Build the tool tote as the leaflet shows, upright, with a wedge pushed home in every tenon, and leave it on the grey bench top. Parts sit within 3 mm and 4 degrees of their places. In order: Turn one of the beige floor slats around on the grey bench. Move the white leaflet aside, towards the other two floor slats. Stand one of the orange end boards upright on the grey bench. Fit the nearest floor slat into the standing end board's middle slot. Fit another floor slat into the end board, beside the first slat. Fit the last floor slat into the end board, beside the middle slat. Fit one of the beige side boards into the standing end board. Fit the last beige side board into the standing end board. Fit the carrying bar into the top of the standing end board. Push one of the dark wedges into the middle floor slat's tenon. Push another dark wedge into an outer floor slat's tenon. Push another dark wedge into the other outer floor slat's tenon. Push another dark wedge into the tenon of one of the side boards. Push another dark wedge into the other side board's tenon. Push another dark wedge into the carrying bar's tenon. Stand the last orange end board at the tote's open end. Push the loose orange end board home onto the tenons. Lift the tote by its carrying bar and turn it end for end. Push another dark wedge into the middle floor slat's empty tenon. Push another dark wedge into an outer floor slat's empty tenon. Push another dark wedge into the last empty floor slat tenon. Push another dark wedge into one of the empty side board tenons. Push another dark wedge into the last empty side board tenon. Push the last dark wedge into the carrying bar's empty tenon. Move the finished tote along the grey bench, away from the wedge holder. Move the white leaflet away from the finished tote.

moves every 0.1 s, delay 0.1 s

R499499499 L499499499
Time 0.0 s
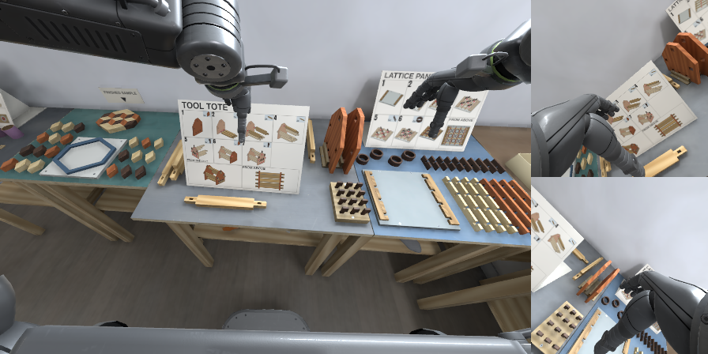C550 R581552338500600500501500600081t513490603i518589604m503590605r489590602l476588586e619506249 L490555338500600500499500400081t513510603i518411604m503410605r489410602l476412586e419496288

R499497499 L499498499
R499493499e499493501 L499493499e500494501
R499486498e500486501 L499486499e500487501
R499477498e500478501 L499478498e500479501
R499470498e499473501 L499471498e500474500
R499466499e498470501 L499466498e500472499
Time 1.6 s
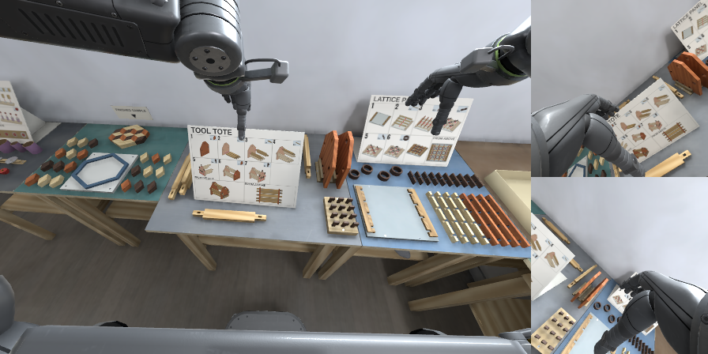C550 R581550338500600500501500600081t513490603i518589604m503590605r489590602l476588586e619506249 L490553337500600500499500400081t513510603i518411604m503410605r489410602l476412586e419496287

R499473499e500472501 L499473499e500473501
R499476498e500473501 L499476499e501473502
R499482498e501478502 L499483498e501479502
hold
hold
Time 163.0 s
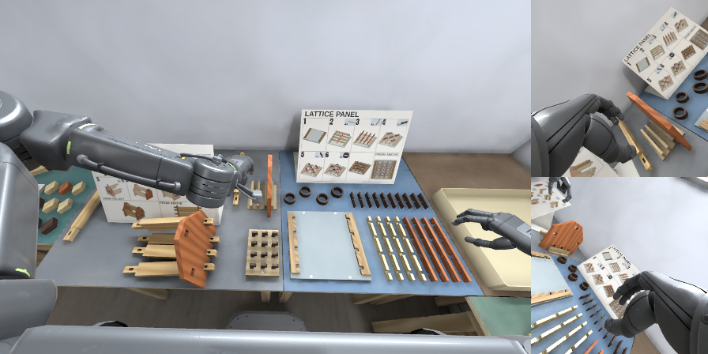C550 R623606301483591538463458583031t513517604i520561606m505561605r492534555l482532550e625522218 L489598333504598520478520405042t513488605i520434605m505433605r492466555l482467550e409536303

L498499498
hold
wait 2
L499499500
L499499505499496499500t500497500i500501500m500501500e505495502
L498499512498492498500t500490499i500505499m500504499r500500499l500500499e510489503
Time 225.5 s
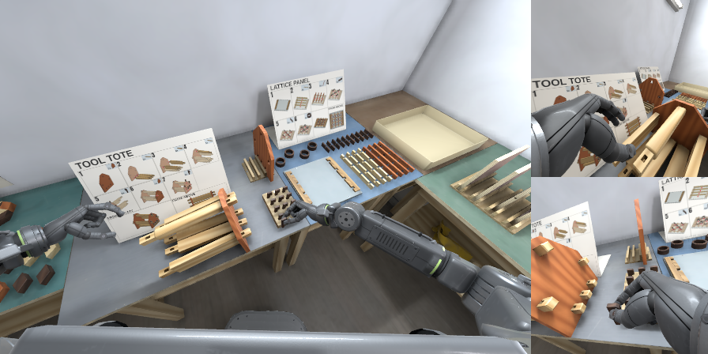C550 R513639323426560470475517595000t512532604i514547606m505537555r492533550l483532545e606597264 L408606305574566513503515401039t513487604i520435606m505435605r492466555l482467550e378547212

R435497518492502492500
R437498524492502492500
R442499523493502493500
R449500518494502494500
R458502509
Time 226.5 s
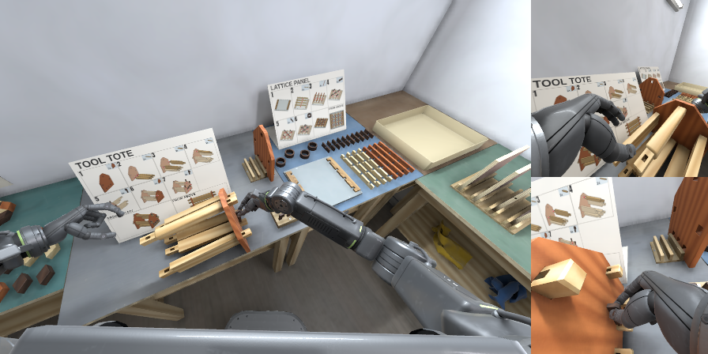C550 R480640331432564464481532593000t512532604i514547606m505537555r492533550l483532545e576606281 L408606304574566513503515401039t513487604i520435606m505435605r492466555l482467550e378547211

hold
R500500498500501499500
R500501497500502497500
R500502497
R501502498
R501502499
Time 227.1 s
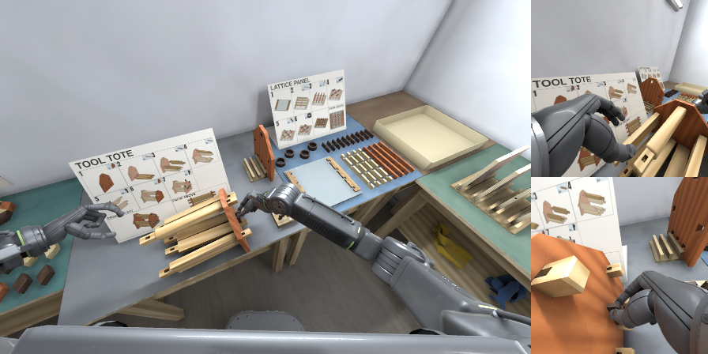C550 R480641331433566465483532593000t512532604i514547606m505537555r492533550l483532545e575606281 L408606304574566513503515401039t513487604i520435606m505435605r492466555l482467550e378547211

R501502500
R501501501
R500501502
hold
R500500501
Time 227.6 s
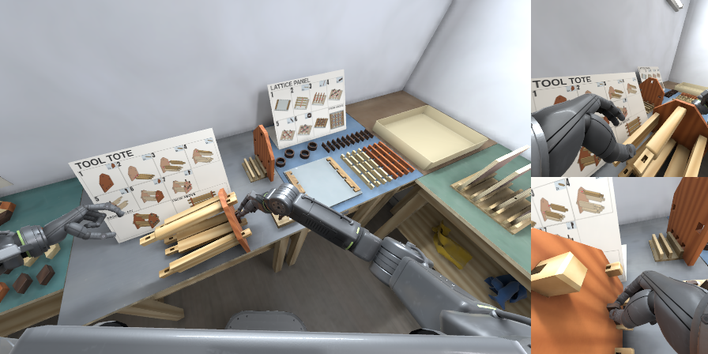C550 R479642331433566465483532593000t512532604i514547606m505537555r492533550l483532545e575606281 L408606304574566513503515401039t513487604i520435606m505435605r492466555l482467550e378547211

R501500499503500501500
R502501497506499502500
R504502494511499504500
R505502491515498506500
R505504489518498507500
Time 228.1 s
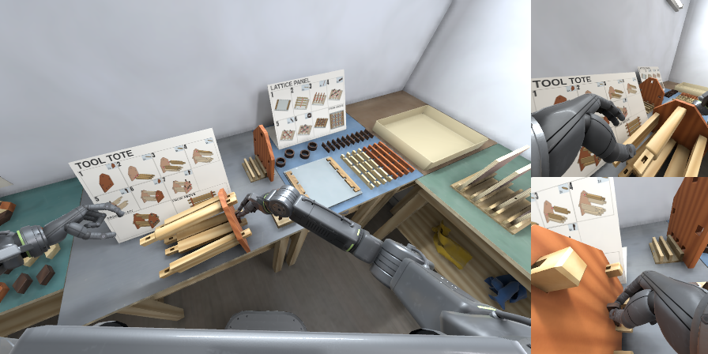C550 R480642331432567468482527595000t513532604i514547606m505537555r492533550l483532545e576607279 L408606304574566513503515401039t513487604i520435606m505435605r492466555l482467550e378547211

R505504489519497508500
R504503491514498506500
hold
hold
hold
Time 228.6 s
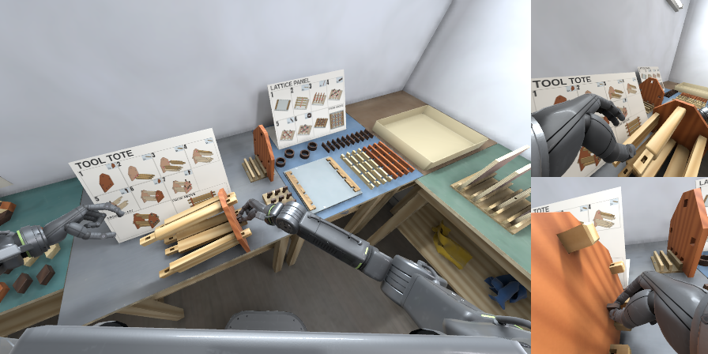C550 R481644328428566480478505597000t512532604i514547606m505537555r492533550l483532545e580610272 L408606304574566513503515401039t513487604i520435606m505435605r492466555l482467550e378547211

hold
hold
R500500499500500499500m500500506r500501505l499501504
R500500499501500499500t503522491i504477489m500500504r500501503l499501502
R500500499501501498500t505531483i507469481m500500501r500501500l500501500
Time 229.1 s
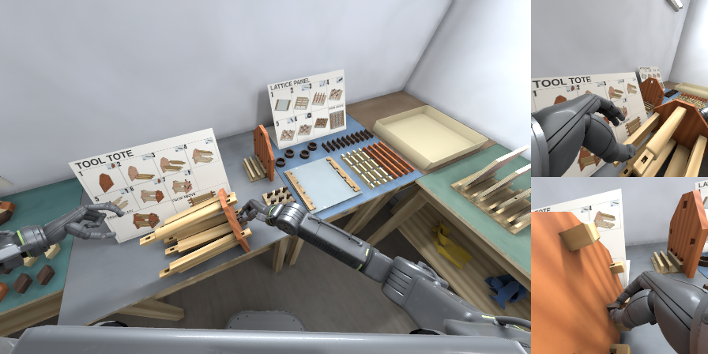C550 R481644328428566481478504597000t512532604i514547606m505536558r492534552l482532547e580611271 L408606304574566513503515401039t513487604i520435606m505435605r492466555l482467550e378547211

R500499498501501498500m500500497
R500499498501501498500l501501498
R500500498502501498500m500500497r500500498l500500498
R500501499502501498500i507469481l500500498
R500502499
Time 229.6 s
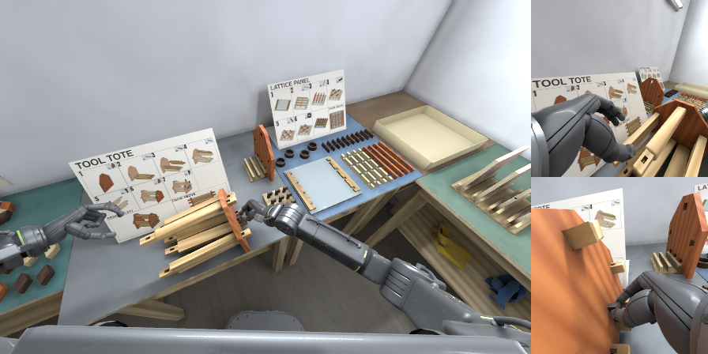C550 R481644328429569483479503598000t511533604i514546606m505537556r492534550l482533545e579612270 L408606304574566513503515401039t513487604i520435606m505435605r492466555l482467550e378547211

R501506499m500501498r499500498l500501499
R501510499
R502513499499500501500
R503514500499500502500
R503512500499500502500m500500499r500501499l500501499
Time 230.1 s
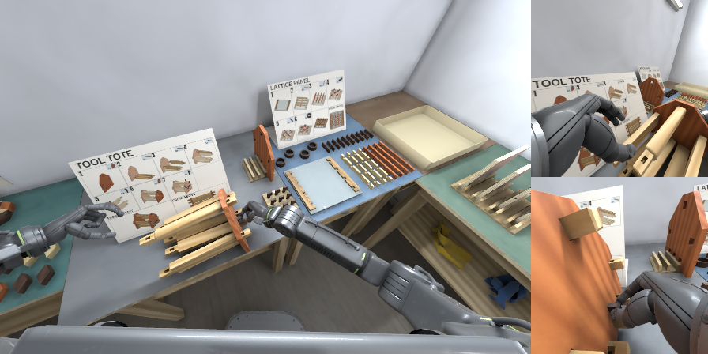C550 R481647328429569483480503598000t512533604i514546606m505538553r491534548l482534544e579612270 L408606304574566513503515401039t513487604i520435606m505435605r492466555l482467550e378547211

hold
hold
hold
hold
hold
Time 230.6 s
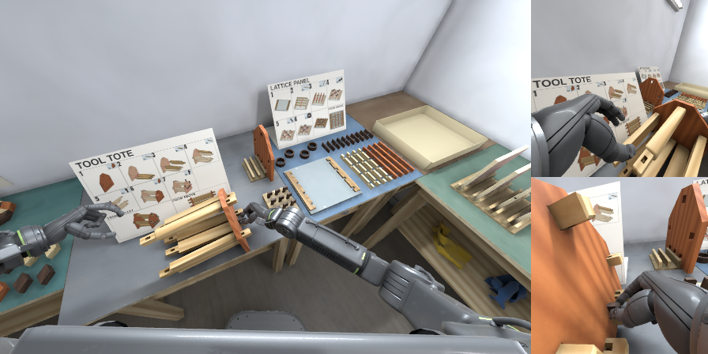C550 R481649329428567483480503598000t512533604i514546606m505538553r491535547l482535543e579612270 L408606305574566513503516401039t513487604i520435606m505435605r492466555l482467550e378547212

Rt502516494i503483493
Rt501500500i500499500
Rt500499500i500501500
Rt500499500i500501500
Rt500498499i500501499
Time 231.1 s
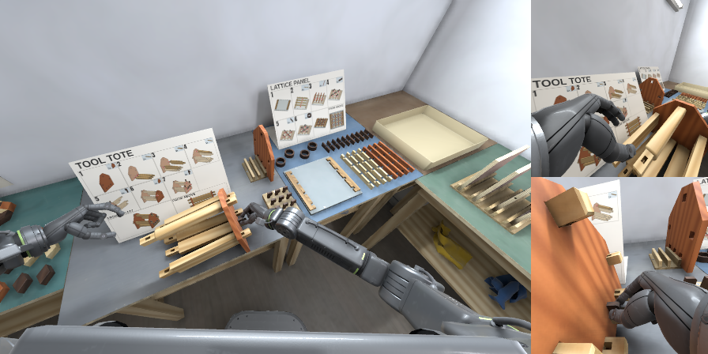C550 R481650329428568483480503598000t513531604i513548606m505538553r491535547l482535543e579612270 L408606304574566513503515401039t513487604i520435606m505435605r492466555l482467550e378547211

Ri500502499
Rt500493500i499507499m500499504r500499503l500499502
Rl501498503
Rt500495501i499504500m500499507r500498504l501498504
Rm500500504r500499505l500499502
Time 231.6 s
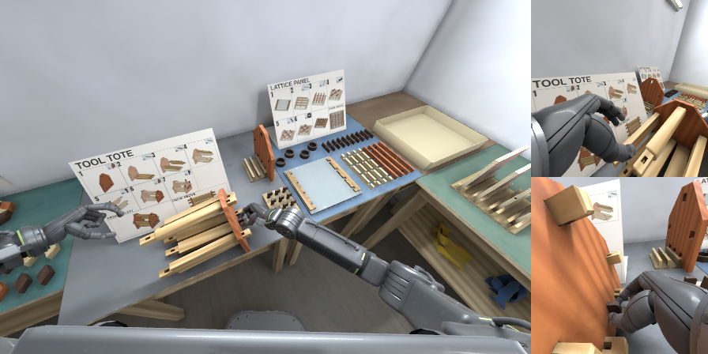C550 R481650329428568483480503598007t512526604i513554605m505537556r491534550l482534545e579612270 L408606304574566513503515401039t513487604i520435606m505435605r492466555l482467550e378547211

R503496499t501498501m500501503r500500504l500500501
R508489500i500499500m500500502l500500501
R515483503500500501500t501498500m500500502
R522479506500499502500t500500499r500500501l500500501e524486508
R531478510499499504500t500501500m500500502r500500501l500500501e532479512
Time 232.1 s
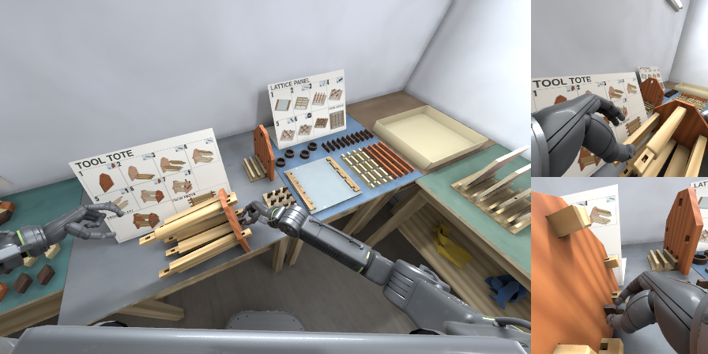C550 R484646329428567483480503598009t513523605i513554605m506537561r492534554l482533547e581611270 L408606304574566513503515401039t513487604i520435606m505435605r492466555l482467550e378547211

R542477515498498506500l500500501e540470514
R551479519498498508500l501500501e545461516
R558480523497497510500l501500501e546453518
R563485526497498510500l501500501e539461510
R566491529497499510500l500500501e526480496
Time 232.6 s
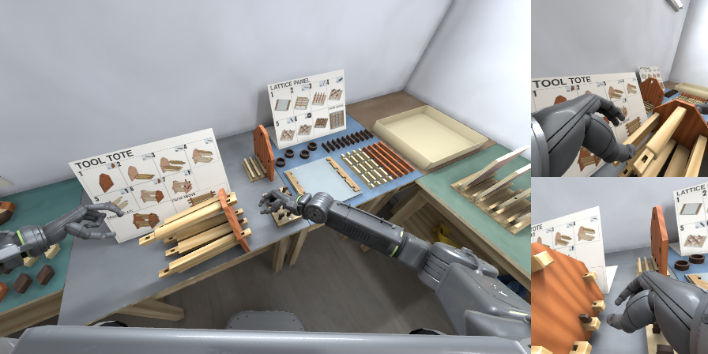C550 R501638336423560478476504597008t513524605i513554605m506536562r492534555l482533549e596599275 L408606304574566513503515401039t513487604i520435606m505435605r492466555l482467550e378547211

R566499529497499510500l500500501
R564507527497498511500
R562515525497498512500
R559520524498498512500
R546523518498498510500
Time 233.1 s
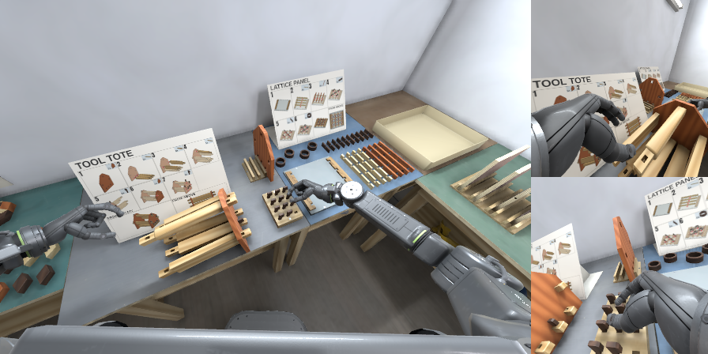C550 R529640349416546473473506596008t513525605i513554605m506536562r492534555l482533550e599599272 L408606304574566513503515401039t513487604i520435606m505435605r492466555l482467550e378547211

R525523510499499507500
R508519503
R500512499
hold
hold
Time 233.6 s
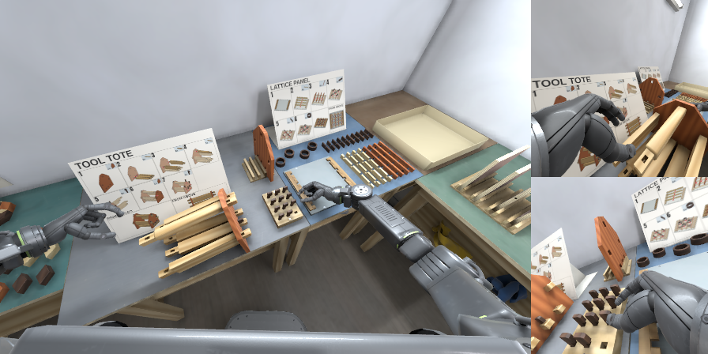C550 R535647351413541472471505596008t513525605i513554605m506536562r492534555l482533550e594602274 L408606304574566513503515401039t513487604i520435606m505435605r492466555l482467550e378547211

hold
hold
R494503497
R488507495
R484509493
R484509493
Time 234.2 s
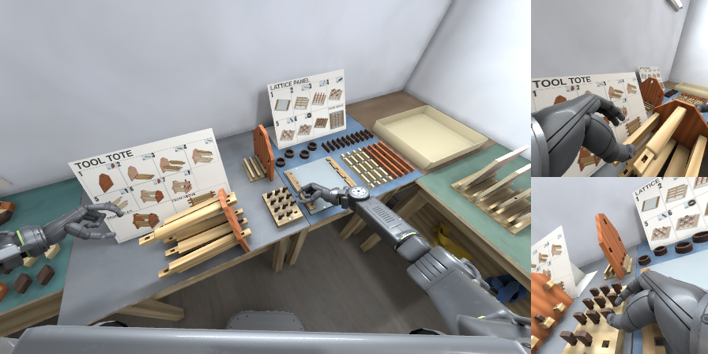C550 R533649351413541472471505596008t513525605i513554605m506536562r492534555l482533550e593603274 L408606304574566513503515401039t513487604i520435606m505435605r492466555l482467550e378547211

R489506495
hold
R498501498
hold
hold
